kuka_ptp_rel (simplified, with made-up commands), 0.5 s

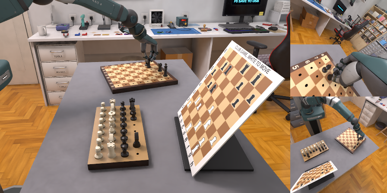R joints -34 59 57 27 0, 681 438 914, 0 0 -100, 83 56 0, 8, tips 15 35 125, 25 60 126, 7 57 125. Torso joints 615. Camera 675 -660 1274, -1 89 -46, 100 1 0

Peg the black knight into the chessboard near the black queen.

GRIP(26.6)
SET_thumb({thumb_x -0.1, thumb_y -6.5, thumb_z -0.2})
SET_index({index_x -1.3, index_y 5.8, index_z -0.9})
SET_middle({middle_x 0.0, middle_y 7.6, middle_z -0.2})
